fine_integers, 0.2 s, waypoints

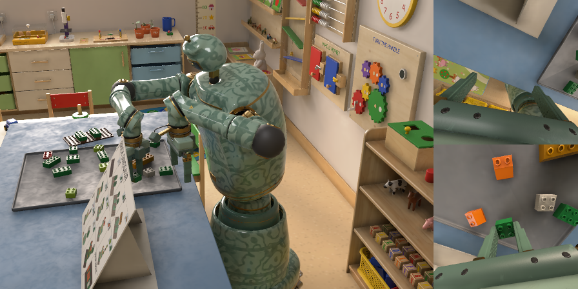R 486 76 53, 0 0 -100, -89 -47 0, 31. L 393 300 163, 0 0 -100, 0 -100 0, 110. Base. Camera 819 1597 893, -35 -83 -43, -92 39 0
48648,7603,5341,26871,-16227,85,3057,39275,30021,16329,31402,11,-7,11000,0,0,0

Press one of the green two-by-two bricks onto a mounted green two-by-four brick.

49195,-551,7308,28491,-13143,-22,2061,39292,29940,16322,31412,6,-7,11000,-11,1,-10
